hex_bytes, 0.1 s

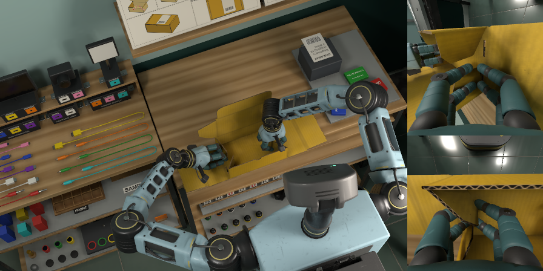R 107 1667 841, 1 100 0, -94 1 -34, 0, tips 18 -9 130, 19 6 130, -19 2 128, -19 -13 131. L -69 1654 793, 70 63 34, -61 77 -18, 6, tips 18 11 131, 19 -12 131, -19 -5 129, -19 12 131. Base. Camera 2504, -7 88 47, 100 8 0

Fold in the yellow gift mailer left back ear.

8007FB801800800800FFF8008008008008008008008008008008008007B67D38427E57E880DF448008008008008008008007EB805800800800800800800
